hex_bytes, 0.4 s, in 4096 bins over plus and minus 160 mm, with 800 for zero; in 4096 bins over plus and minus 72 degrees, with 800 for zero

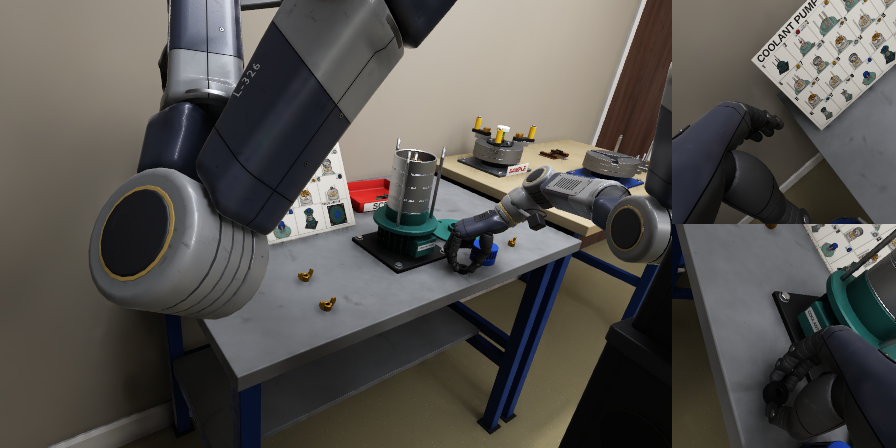R 324 476 821, -5 100 1, -98 -5 19, 17, tips 15 28 124, 24 61 125, 5 60 125, -10 40 60, -21 40 54. L -163 155 589, 0 100 0, 41 0 -91, 96, tips 15 12 123, 21 -106 124, 4 -106 125, -13 -107 122, -28 -104 102. Base. Camera 491, 4 43 90, 100 -8 0

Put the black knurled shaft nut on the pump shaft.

7FE8195D78048037D4F8E80080080080080080080080080080180B7EB7FC80A7F1800800800800800800000800800800800800800800800800800800800800800800800800800
